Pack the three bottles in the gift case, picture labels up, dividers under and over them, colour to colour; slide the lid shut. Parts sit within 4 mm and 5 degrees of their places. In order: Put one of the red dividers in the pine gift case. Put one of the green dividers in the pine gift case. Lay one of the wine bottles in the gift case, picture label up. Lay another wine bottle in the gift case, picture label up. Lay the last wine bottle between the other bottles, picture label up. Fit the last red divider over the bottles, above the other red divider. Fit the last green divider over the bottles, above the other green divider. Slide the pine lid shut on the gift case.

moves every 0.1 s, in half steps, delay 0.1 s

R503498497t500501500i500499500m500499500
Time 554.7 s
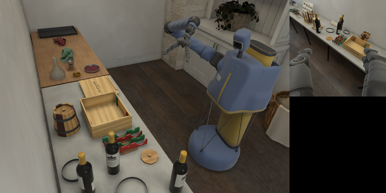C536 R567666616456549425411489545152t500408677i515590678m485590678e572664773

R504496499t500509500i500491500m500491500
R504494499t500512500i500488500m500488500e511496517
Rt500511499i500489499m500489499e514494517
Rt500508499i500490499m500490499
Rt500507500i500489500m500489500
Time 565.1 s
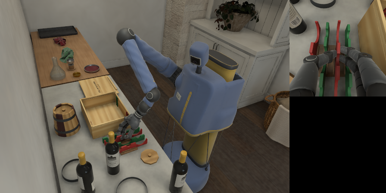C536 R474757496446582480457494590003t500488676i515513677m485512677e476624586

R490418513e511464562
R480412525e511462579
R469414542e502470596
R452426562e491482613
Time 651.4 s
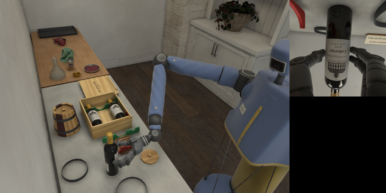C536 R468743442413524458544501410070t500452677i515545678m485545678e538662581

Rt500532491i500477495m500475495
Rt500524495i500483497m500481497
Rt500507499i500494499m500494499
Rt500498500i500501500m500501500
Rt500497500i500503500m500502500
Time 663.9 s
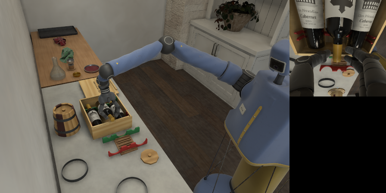C536 R453737523516598486588492548041t500467677i515531678m485531678e543628573

R506506497
hold
hold
Rt500504500i500495500m500495500
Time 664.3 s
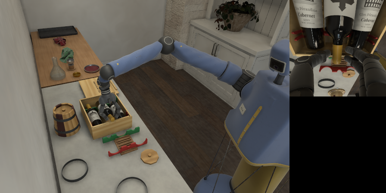C536 R454739522516598486588493548042t500467677i515531678m485531678e543629575

Rt500512500i500488500m500487500
Rt500512500i500488500
Rt500503499i500497499m500497499
Rt500510496i500493497m500493497
Rt500520491i500486494m500486494
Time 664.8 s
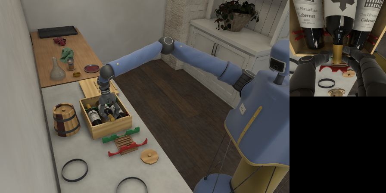C536 R454739522516598486588493548025t500475677i515523679m485522679e543629575

Rt500528487i500479492m500479492
Rt500528487i500479492m500479492
Rt500529487i500477491m500477491
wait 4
R501492499
hold
hold
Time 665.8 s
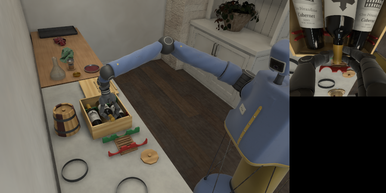C536 R454739522516598486588493548022t500477676i515521677m485521677e543629575

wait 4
R503494497
hold
hold
R501494501501500499500
R500494506501498496500
R496496510501498496500
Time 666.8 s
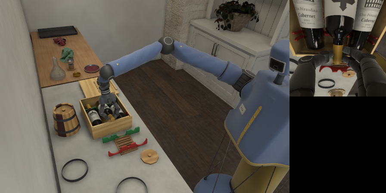C536 R454739523516598486588492548022t500477676i515521677m485521677e543629574

R493498516501498496500
R494502517503500497500
R496506513504500501500
R500512506507500504500
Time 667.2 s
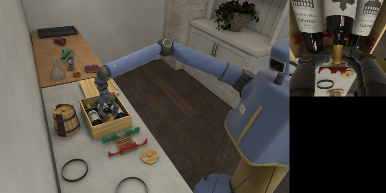C536 R452740526519597487587489549022t500477676i515521677m485521677e541631569

R501516501510500504500
R503518497511500506500
R504520496511500506500
R506520497511500506500
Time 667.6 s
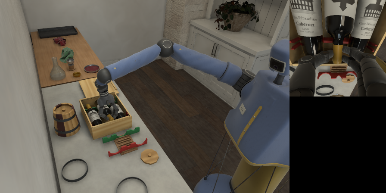C536 R451744526516598493587489548022t500477676i515521677m485521677e541631568

R504520496511500506500
R503520497510500507500
R506520497510500507500
R504520499511500506500
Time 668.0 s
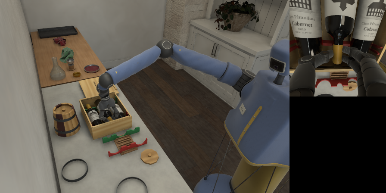C536 R452750526512599501587489547022t500477676i515521677m485521677e540632567

R503518497511500506500
R503514497510500504500
R504508499506500503500t500524489i500481492m500480492
R503502500t500510496i500492497m500492497
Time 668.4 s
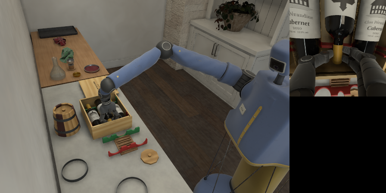C536 R452754526509599508588488547022t500477676i515521677m485521677e540633565

Rt500499500i500501500m500501500
Rt500498500i500502500m500502500
Rt500498500i500503500m500502500
Rm500502500
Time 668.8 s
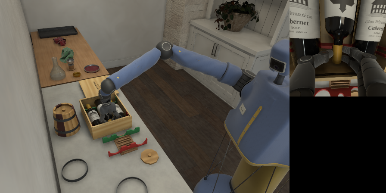C536 R452755526508599509588489546024t500475676i515522677m485522677e540634565

hold
R503492497
R503484497
R503468497m500502500
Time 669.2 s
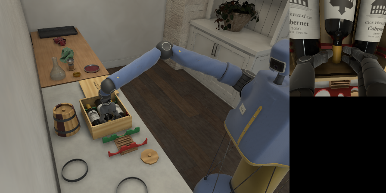C536 R452755526508599509588488546028t500474676i515525677m485524678e540634565

R504454499t500499500i500501500
R503438497t500499501i500502501
R501430499
R503436497t500499501m500501501
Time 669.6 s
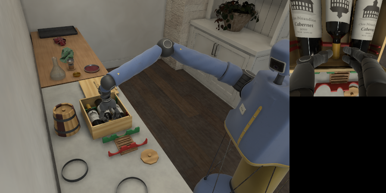C536 R452746526508599509588489546030t500473676i515525677m485525678e541629565

R501452499e504480479
R503472500m500501500e500490480
Re496504487
hold
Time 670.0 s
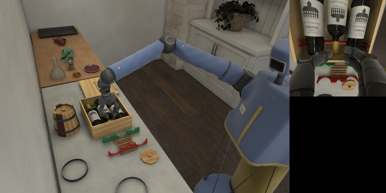C536 R452736526508599509588489546032t500472677i515526678m485526678e543623563

hold
R503496497501500501500
R503496497
R504492496500498500500t500506500i500495500m500496500
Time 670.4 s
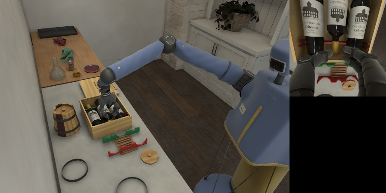C536 R452737526508599509588489546032t500472677i515526678m485527678e543622563

R506486494500492500500
R509476486500480500500i500495500m500496500
R517466472497466500500t500501500i500499500m500499500
R527462456497456500500t500504498i500497499m500498499
